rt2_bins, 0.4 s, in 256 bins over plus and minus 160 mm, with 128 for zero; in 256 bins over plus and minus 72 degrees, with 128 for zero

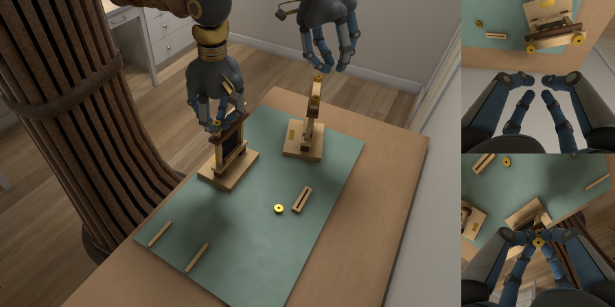R 445 -59 236, -1 1 -100, -100 -2 1, 21, tips 0 -19 179, 20 0 179, 0 21 179, -21 0 179. L 673 160 329, 39 -6 -92, -59 75 -29, 26, tips 0 23 178, 23 0 179, 0 -23 179, -23 0 179. Base. Camera 714 -577 720, -29 64 -72, 92 40 -2

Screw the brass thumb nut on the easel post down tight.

0 128 128 127 128 128 125 217 128 124 128 132 128 128 128 132 128 124 128 128 128 128 128 128 128 128 220 128 128 128 128 128 128 128 128 128 128 128 128 128 128 128
